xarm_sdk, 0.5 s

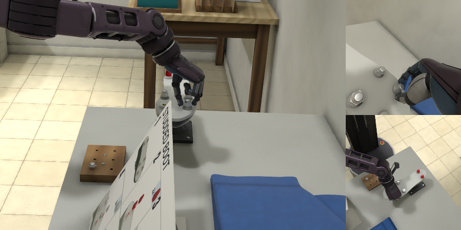R 638 -141 968, -1 0 -100, 100 1 -1, 9, tips 9 24 105, 17 55 106, 6 37 59, -8 34 53, -18 33 48. Base. Camera 583 -1344 1499, 2 90 -43, 100 0 4
arm.set_servo_cartesian([638.3, -141.4, 967.7, -179.7, -0.1, 90.4])
arm.set_gripper_position(100)
arm.move_thumb(8.9, 23.8, 104.7)
arm.move_index(17.0, 54.6, 106.4)
arm.move_middle(5.8, 37.2, 59.2)
arm.move_ring(-8.0, 34.1, 53.5)
arm.move_little(-17.8, 32.8, 47.6)
base.move(0.0, 0.0, 0.0)

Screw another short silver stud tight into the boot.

arm.set_servo_cartesian([638.2, -141.8, 967.2, -179.7, -0.1, 90.3])
arm.set_gripper_position(0)
arm.move_thumb(12.7, 43.4, 102.1)
arm.move_index(17.7, 34.7, 101.5)
arm.move_ring(-8.0, 34.1, 53.6)
arm.move_little(-17.6, 32.8, 47.6)
